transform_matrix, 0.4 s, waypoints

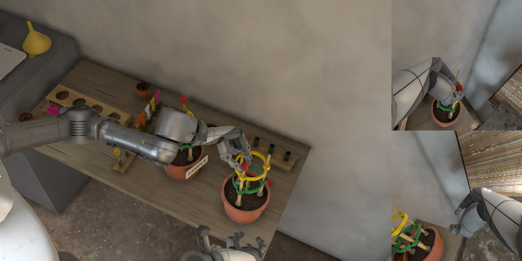R 507 -331 994, 72 33 -61, 39 -92 -3, 16, tips 15 28 134, 16 74 136, 7 47 80, -11 44 71. L 627 -204 1077, -1 -69 -72, -100 2 -1, 5, tips 16 -34 134, 17 -63 136, 7 -49 67, -12 -47 60. Base. Camera 92 -529 2041, 44 41 -80, 69 -73 0
right matrix: 0.566 0.393 0.725 0.507 0.218 -0.919 0.329 -0.331 0.795 -0.028 -0.606 0.994; gripper: 0.016; thumb: 0.015 0.028 0.134; index: 0.016 0.074 0.136; middle: 0.007 0.047 0.080; ring: -0.011 0.044 0.071
left matrix: -0.017 -1.000 -0.009 0.627 -0.720 0.019 -0.693 -0.204 0.693 -0.005 -0.721 1.077; gripper: 0.005; thumb: 0.016 -0.034 0.134; index: 0.017 -0.063 0.136; middle: 0.007 -0.049 0.067; ring: -0.012 -0.047 0.060
base: 0.000 0.000 0.000

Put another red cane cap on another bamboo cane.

right matrix: 0.566 0.395 0.724 0.508 0.220 -0.918 0.329 -0.331 0.795 -0.027 -0.606 0.994; gripper: 0.028; thumb: 0.014 0.020 0.134; index: 0.016 0.082 0.136
left matrix: -0.017 -1.000 -0.010 0.627 -0.721 0.019 -0.692 -0.204 0.692 -0.005 -0.722 1.076; gripper: 0.007; index: 0.019 -0.065 0.136
